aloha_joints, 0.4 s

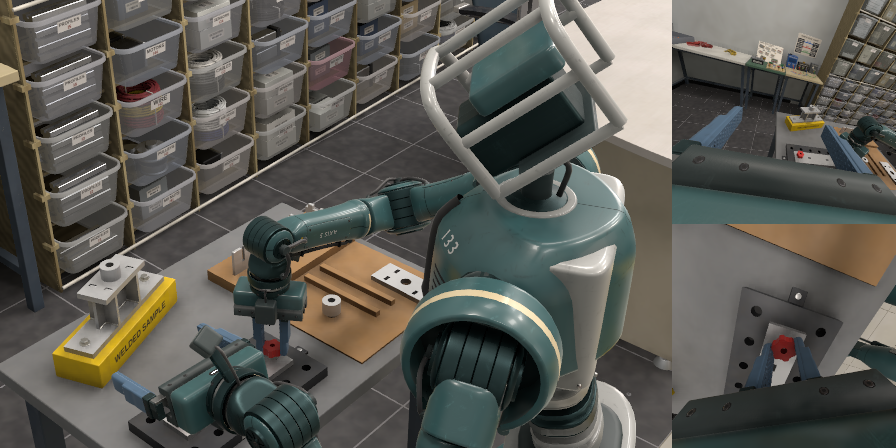R joints 52 25 -62 100 -122 103 143, 435 -93 54, 0 0 -100, -99 -16 0, 29. L joints 7 34 43 139 -100 81 -5, 395 317 363, 87 -46 -18, -46 -89 3, 110. Torso joints 420. Base. Camera -78 1122 1124, 27 -80 -54, -95 -31 0
[0.128, 0.588, 0.759, 2.434, -1.743, 1.409, -0.094, 1.00, 0.911, 0.443, -1.083, 1.750, -2.137, 1.806, 2.497, 0.26, 0.420, 0.000, 0.000, 0.000]

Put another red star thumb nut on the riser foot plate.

[0.127, 0.587, 0.760, 2.434, -1.742, 1.410, -0.095, 1.00, 0.881, 0.425, -1.045, 1.749, -2.169, 1.834, 2.743, 0.01, 0.420, 0.000, 0.000, 0.000]
